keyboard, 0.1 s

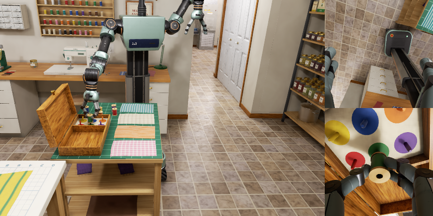R -391 632 1324, -6 97 -21, 97 0 -25, 20, tips 0 -20 146, 12 16 146, -12 19 147. L 243 211 1856, 0 100 0, -95 0 -30, 126, tips 0 75 145, 12 -74 147, -12 -74 147. Base. Camera 1582, 1 40 92, 100 -3 0

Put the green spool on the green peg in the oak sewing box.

R> f2 x15
